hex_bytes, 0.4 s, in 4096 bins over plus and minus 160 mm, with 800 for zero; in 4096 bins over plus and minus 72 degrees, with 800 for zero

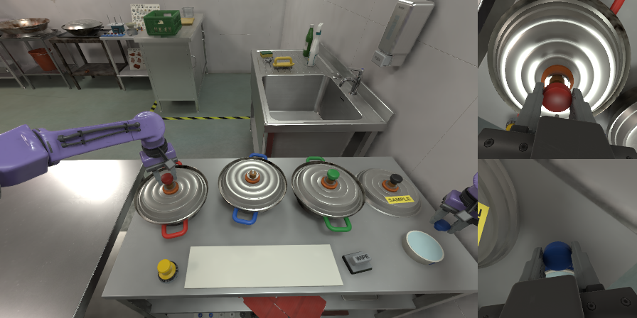R 665 617 332, 1 100 0, 70 0 -72, 38. L -243 527 453, 0 100 0, 87 0 50, 38. Base. Camera 682, 0 70 72, 100 0 0

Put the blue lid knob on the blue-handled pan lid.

6A745667B7FB7FB415FFF7FA800800806807D14FFF800800800
